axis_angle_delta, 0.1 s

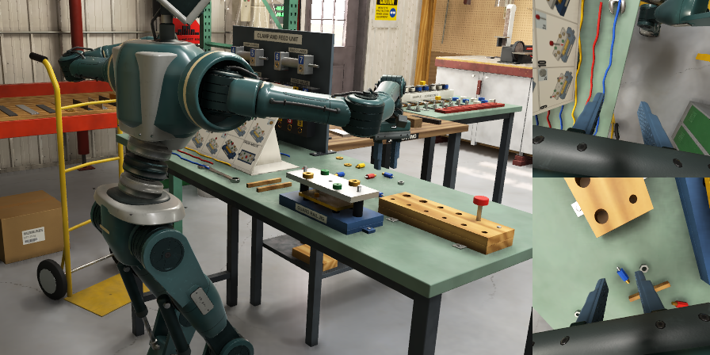R 527 -294 102, -1 -2 -100, -97 22 0, 40. L 227 392 181, 0 0 -100, -100 0 0, 50. Base. Camera -657 -1355 506, 57 77 -28, 81 -59 3

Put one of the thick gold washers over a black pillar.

right position: 1.8 0.4 -2.7; rotation: -0.05 -0.10 -0.99 4.4
left position: 0.0 0.0 0.0
base: 0.0 0.0 0.0
